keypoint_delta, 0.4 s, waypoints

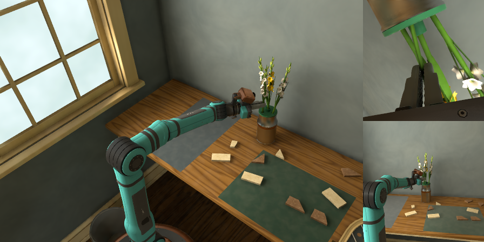R 284 1023 1247, 98 6 18, -16 -17 97, 5. Camera 1281, -7 66 75, 99 11 0

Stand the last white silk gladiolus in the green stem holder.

R500532506501501496499499504
